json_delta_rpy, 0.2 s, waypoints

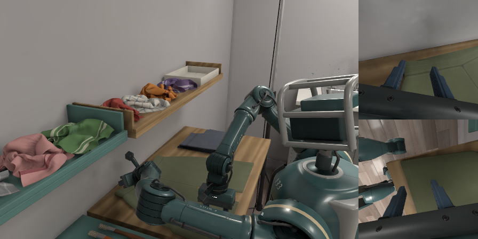R 303 66 870, 0 0 -100, 98 19 0, 50. L 699 58 879, 78 -25 -57, -30 -95 1, 50. Base. Camera -49 805 1509, 53 -78 -33, -83 -56 1

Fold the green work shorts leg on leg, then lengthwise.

{"right": {"position": {"x": -2.5, "y": 16.5, "z": -10.2}, "rotation": {"roll": 0.2, "pitch": -0.1, "yaw": 0.0}}, "left": {"position": {"x": 17.4, "y": -5.1, "z": -12.9}, "rotation": {"roll": 0.5, "pitch": 0.4, "yaw": 0.5}}}
